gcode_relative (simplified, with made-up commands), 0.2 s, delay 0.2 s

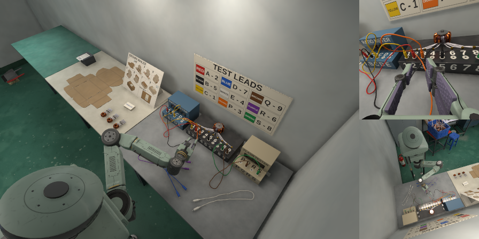R 756 33 119, 87 30 -38, 24 -95 -21, 29. Base. Camera 262 -396 1122, 44 46 -77, 69 -73 -4

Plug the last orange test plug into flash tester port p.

G91 G1 X-37.0 Y1.3 Z11.7 A-1.4 B14.6 C-2.7 S36.4
